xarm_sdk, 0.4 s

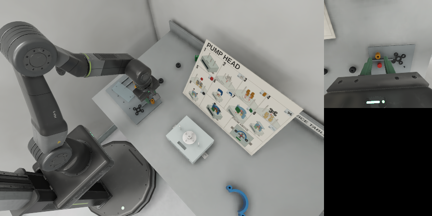R 500 -48 62, 0 -1 -100, -100 0 0, 34. Camera 347 -483 941, 16 37 -91, 72 -68 -15
arm.set_servo_cartesian([499.5, -48.0, 61.8, 179.9, -0.4, -89.8])
arm.set_gripper_position(259)

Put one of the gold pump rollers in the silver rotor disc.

arm.set_servo_cartesian([499.2, -48.1, 58.7, 179.9, -0.2, -89.7])
